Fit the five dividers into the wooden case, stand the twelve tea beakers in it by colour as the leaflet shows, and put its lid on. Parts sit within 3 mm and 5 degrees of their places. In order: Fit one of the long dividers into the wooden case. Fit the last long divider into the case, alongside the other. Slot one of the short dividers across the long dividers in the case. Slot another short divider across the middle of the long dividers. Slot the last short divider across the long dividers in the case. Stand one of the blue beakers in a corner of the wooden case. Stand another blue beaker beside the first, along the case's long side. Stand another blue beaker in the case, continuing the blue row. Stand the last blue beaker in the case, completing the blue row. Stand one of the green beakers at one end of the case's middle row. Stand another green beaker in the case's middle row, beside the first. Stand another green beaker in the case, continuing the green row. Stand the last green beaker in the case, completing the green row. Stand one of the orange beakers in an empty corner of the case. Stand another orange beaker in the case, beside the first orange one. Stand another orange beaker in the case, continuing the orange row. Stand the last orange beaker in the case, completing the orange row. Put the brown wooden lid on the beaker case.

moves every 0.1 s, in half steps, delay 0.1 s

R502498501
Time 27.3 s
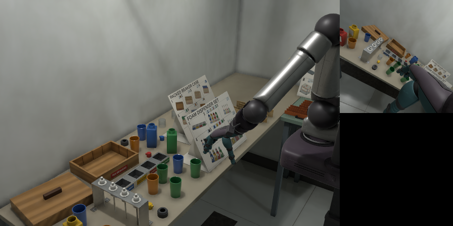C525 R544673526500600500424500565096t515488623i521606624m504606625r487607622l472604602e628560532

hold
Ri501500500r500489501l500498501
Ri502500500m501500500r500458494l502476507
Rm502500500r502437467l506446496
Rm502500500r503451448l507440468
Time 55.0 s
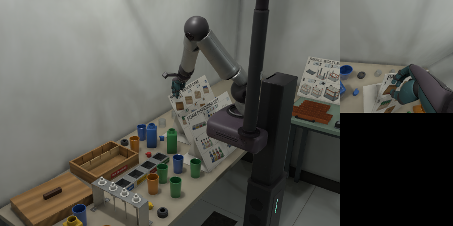C525 R512685701498599511478489597012t515533624i524560625m506560625r490540566l478539560e527575606

R624498582500528500500
R622498581500530500500
R622500583500530500500e497512582
R622500583502528501500e500514587
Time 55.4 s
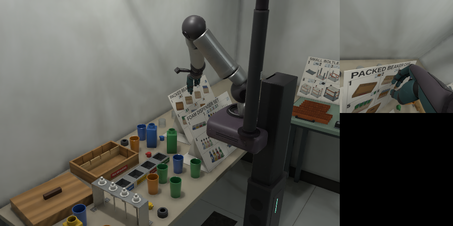C525 R532685715500599511494489599012t515533624i524560625m506560625r490540566l478539560e525576618

R622502583502528501500e501520590
R622504583502528501500e512516595
R620506583500528500500e521518598
R622508581501528498500e529518600
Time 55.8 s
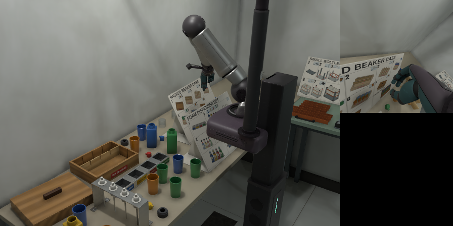C525 R552686730501599511511489599012t515533624i524560625m506560625r490540566l478539560e526579633

R620508581500526500500e538518599
R620510581502526501500e544520598
R620512581502526501500e551524598
R620516583502524499500e553530597
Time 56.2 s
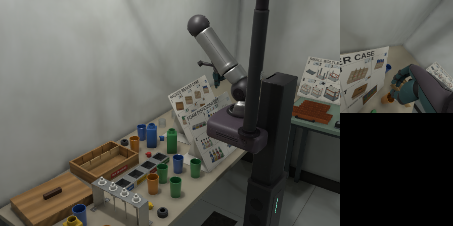C525 R572688744503599511526489596012t515533624i524560625m506560625r490540566l478539560e532582650

R618518582502524499500e552538594
R618522580502522501500e544552592
R616524580502522501500
R617530578500522500500
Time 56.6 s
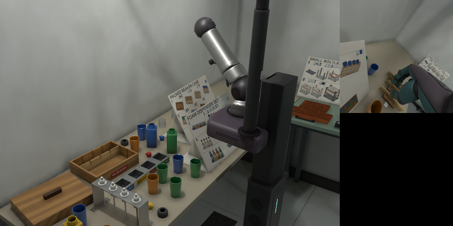C525 R592691758505599511539488591012t515533624i524560625m506560625r490540566l478539560e541588666

R614534579500520500500
R613542577500518500500
R611548576502518501500
R608558573502516499500
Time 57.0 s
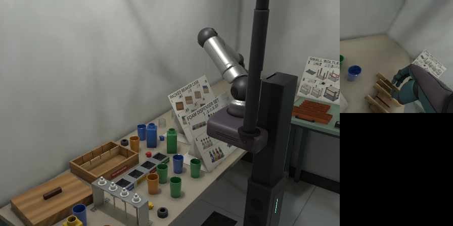C525 R611698771506599509549489587012t515533624i524560625m506560625r490540566l478539560e547603681

R603568570502514499500
R592582562502512499500
R582596555502510501500
R564602544
